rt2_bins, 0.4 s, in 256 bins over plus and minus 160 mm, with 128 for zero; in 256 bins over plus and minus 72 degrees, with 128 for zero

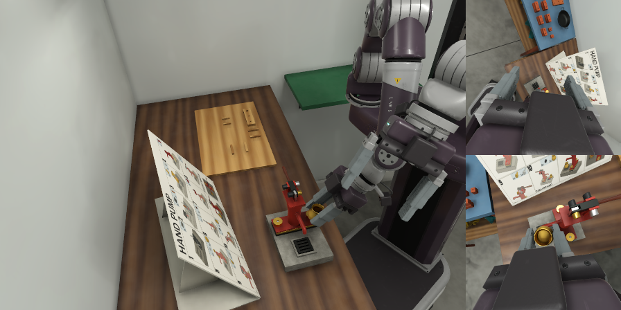R 461 -36 149, 52 -38 -76, -58 -82 1, 38. L 513 117 374, 56 -9 -82, 42 -83 38, 94. Base. Camera 909 292 815, -43 -62 -66, -78 63 -8

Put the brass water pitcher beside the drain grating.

0 128 136 72 136 139 118 255 128 128 128 128 128 128 0 128 128 128
